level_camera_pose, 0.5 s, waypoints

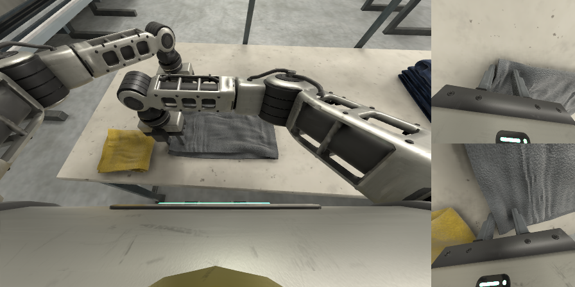R -129 415 228, 13 99 -1, 99 -13 -6, 36. L -120 414 433, 14 99 0, 99 -14 -5, 35. Base. Head 0 62. Camera 1231, 0 88 47, 100 0 0
R468604307513599499599487494036 L470604358514599500599486495035 B500500500 E500500

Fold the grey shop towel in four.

R469604307516599499598484494031 L471604358516599499599484495031
